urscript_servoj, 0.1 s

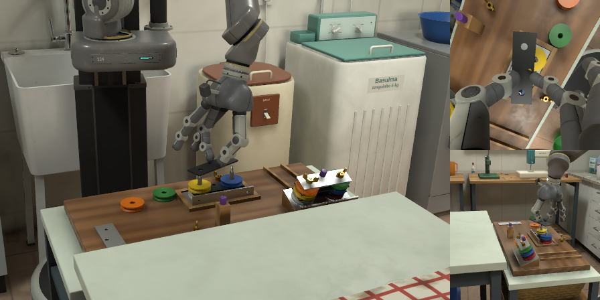R joints -64 52 -49 99 16 49 140, 607 199 930, 18 -25 -95, -83 -55 -1, 14, tips 0 -20 176, 30 95 176, 0 17 178, -30 95 176. Torso joints 808. Camera 1827 -81 1439, -90 22 -37, 23 97 3
servoj([-1.1150, 0.9114, -0.8620, 1.7307, 0.2831, 0.8630, 2.4514])
rq_move(231)
set_thumb([0.000, -0.020, 0.176])
set_index([0.030, 0.095, 0.176])
set_middle([0.000, 0.017, 0.178])
set_ring([-0.030, 0.095, 0.176])
set_torso([0.808])

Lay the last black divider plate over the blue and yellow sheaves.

servoj([-1.1443, 0.9818, -0.9199, 1.6628, 0.2804, 1.0199, 2.6132])
rq_move(255)
set_thumb([0.000, -0.009, 0.171])
set_middle([0.000, -0.002, 0.170])
